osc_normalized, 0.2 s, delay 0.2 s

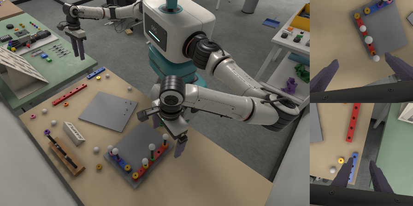R 474 -366 164, 17 8 -98, 43 -90 0, 45. L 309 400 228, 0 0 -100, 6 -100 0, 128. Base. Camera 489 646 804, -30 -56 -77, -88 47 0

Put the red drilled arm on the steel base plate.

[0.287, 0.176, -0.137, 0.022, -0.038, 0.002, 0.29, 0.000, 0.000, 0.000, 0.000, 0.000, 0.000, -1.00, 0.000, 0.000, 0.000]
